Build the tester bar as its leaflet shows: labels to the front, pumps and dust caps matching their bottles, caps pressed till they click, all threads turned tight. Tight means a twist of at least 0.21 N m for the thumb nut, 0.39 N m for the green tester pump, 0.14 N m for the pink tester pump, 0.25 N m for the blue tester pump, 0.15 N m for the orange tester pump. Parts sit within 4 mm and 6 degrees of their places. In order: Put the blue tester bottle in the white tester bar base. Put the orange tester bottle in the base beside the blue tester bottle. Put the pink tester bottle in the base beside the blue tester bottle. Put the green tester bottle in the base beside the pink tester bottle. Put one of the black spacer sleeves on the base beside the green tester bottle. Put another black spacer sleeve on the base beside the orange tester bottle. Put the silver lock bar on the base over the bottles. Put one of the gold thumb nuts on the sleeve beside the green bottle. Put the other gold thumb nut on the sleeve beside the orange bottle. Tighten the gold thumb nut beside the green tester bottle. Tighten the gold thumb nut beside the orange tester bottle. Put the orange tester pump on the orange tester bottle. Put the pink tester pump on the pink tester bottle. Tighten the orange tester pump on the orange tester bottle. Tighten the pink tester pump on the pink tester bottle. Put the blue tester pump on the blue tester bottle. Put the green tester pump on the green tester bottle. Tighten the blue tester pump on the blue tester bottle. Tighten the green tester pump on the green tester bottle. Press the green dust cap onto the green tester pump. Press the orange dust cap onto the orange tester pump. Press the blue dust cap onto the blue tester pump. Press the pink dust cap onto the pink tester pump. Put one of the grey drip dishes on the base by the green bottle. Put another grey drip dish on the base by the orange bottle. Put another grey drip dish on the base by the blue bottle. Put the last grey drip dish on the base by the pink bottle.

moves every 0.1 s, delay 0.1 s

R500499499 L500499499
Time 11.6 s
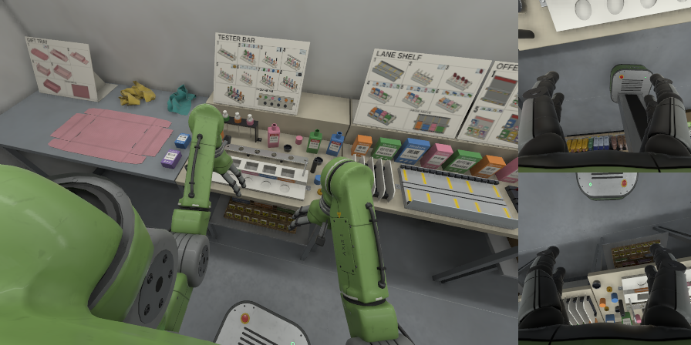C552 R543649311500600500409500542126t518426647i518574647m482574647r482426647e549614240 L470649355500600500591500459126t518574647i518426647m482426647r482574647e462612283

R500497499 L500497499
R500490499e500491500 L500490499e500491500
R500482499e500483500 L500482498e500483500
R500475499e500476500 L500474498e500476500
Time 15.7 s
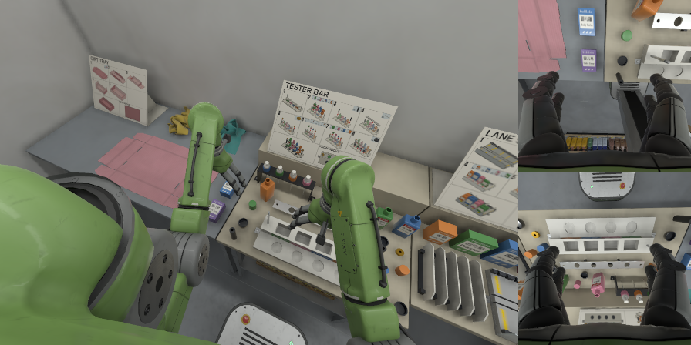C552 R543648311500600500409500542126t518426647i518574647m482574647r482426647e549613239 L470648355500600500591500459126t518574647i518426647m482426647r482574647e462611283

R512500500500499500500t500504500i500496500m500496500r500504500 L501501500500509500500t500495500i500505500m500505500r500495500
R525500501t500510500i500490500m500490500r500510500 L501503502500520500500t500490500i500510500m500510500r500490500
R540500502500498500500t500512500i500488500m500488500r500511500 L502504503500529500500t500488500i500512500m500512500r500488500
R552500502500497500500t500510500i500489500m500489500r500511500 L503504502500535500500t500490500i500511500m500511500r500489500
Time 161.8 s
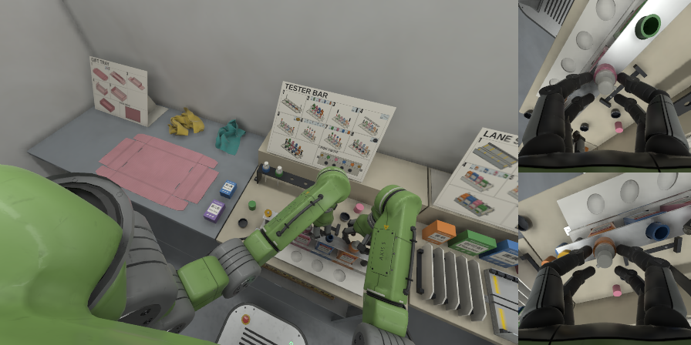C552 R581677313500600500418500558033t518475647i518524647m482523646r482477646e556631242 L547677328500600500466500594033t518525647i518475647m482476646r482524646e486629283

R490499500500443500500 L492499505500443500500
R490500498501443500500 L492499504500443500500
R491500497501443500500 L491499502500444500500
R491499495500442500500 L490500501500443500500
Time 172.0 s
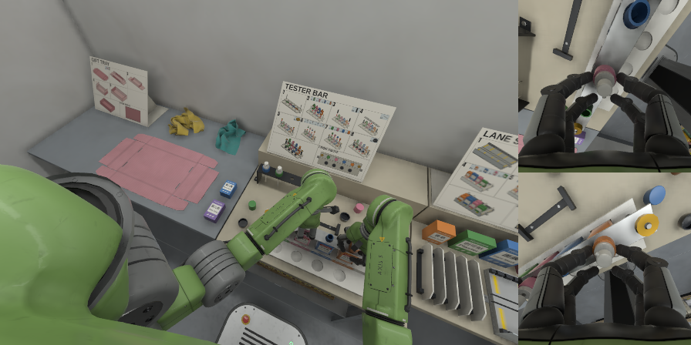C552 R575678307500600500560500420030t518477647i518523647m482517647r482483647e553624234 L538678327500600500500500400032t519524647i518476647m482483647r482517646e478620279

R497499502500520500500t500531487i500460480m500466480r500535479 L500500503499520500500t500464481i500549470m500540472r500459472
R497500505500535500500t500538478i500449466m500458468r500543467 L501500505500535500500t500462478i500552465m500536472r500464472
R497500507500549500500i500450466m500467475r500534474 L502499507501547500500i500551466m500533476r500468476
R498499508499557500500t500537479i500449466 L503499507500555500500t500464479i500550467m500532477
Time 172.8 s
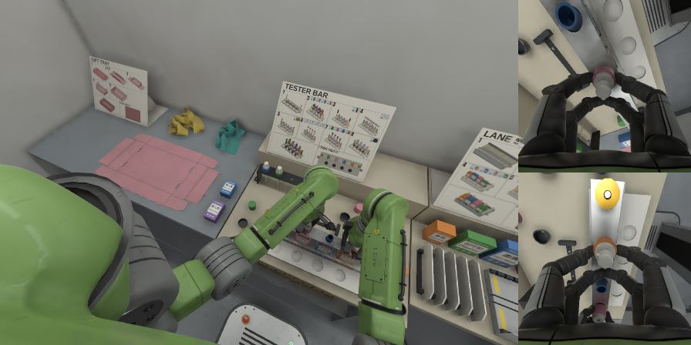C552 R575678312500600500456500410025t518481646i518521646m482505641r482496641e554629238 L540678331500600500411500454025t519519646i518478647m482495641r482504641e481623282

R507499505500560500500 L509499499500559500500
R508499502500560500500 L508499497500559500500
R508499501500560500500 L508499495500559500500
R508499499500560500500 L507499494500559499500
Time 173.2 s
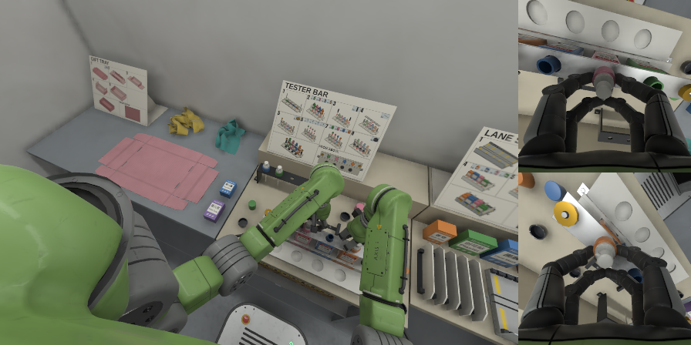C552 R578677314500600500403500475025t518481646i518521646m482505641r482496641e555630242 L544677331499600500406500535025t518519646i518478647m482495641r482504641e484625283

R508499497499560500500 L506499492500559499500
R507499495499555500500 L505499492500553500500
R505499495500544500500 L503499492500543500500
R503499496500529500500 L501499494500528500500
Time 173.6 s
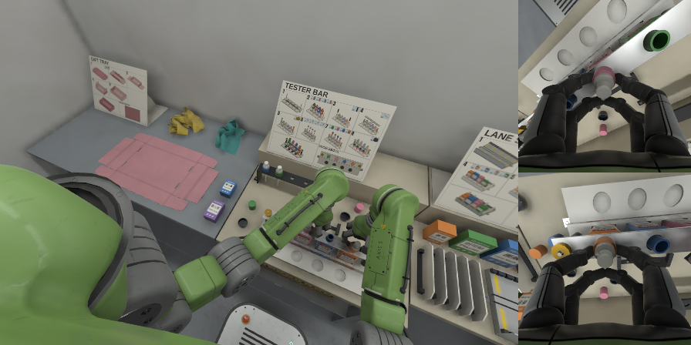C552 R581677313500600500417500555025t518481646i518521646m482505641r482496641e556633243 L546678328499600500462500593025t518519646i518478647m482495641r482504641e485628283

R501499498500513500500 L500499497500513499500
hold
R499499499500500500500 L500499499500500500500
hold
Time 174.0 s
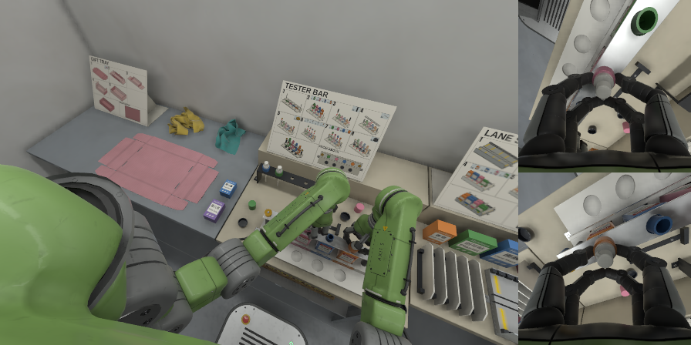C552 R582677313500600500433500575025t518481646i518521646m482505641r482496641e557635243 L547678327500600500487500599025t518519646i518478647m482495641r482504641e485629283

hold
L500499498500506500500
L500499496500513500500
L500499496500517500500
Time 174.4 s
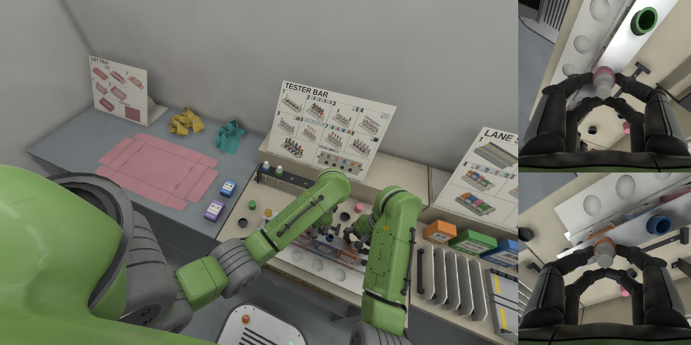C552 R582677313500600500433500575025t518481646i518521646m482505641r482496641e557634243 L547678327499600500490500599025t518519646i518478647m482495641r482504641e486629283

L500499496500517499500
L500499495500517499500
L499499495500516500500
L499500496500512500500
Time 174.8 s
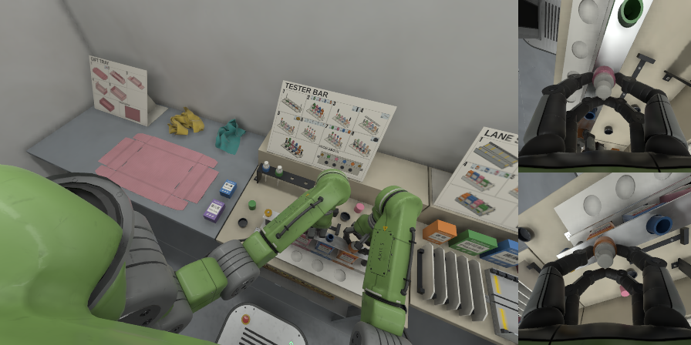C552 R582677313500600500433500575025t518481646i518521646m482505641r482496641e557634242 L547678326500600500514500599025t519519646i518478647m482495641r482504641e485630282

L500499497500509500500
L499499497500507500500
L499499497500506500500
L499499497500506500500
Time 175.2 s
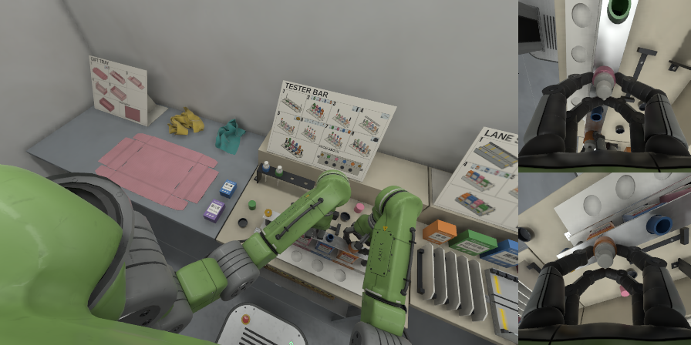C552 R582677313500600500433500575025t518481646i518521646m482505641r482496641e557634242 L547678325500600500527500596025t519519646i518479646m482495641r482504641e485630282

L499499497500506500500
L499499497500506500500
L499500497500506500500
L498499497500506500500
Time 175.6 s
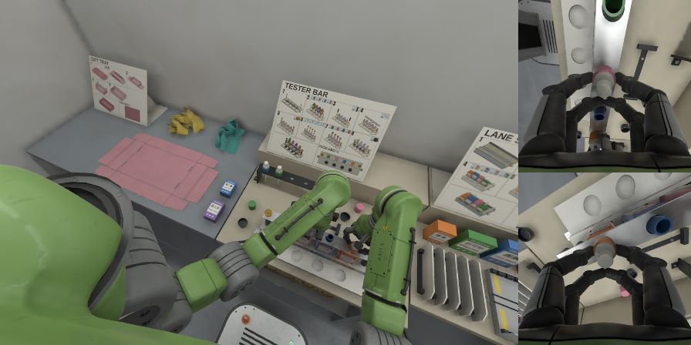C552 R582677313500600500433500575025t518481646i518521646m482505641r482496641e556634242 L547678325500600500535500594025t519519646i518479647m482495641r482504641e485630281

L498499497500506500500
L498500498500506501500
L498499497500507501500
L498499497500511500500
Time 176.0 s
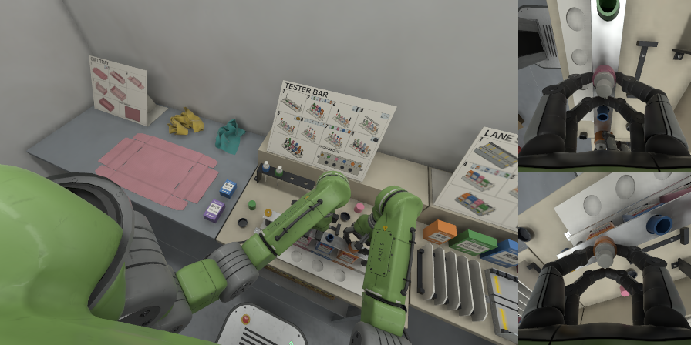C552 R582677313500600500433500575025t518481646i518521646m482505641r482496641e556634242 L547678324500600500541500591025t520519646i518479646m482495641r482504641e484631281

L499499499500498500500
hold
L499499500500497500500
L499499499
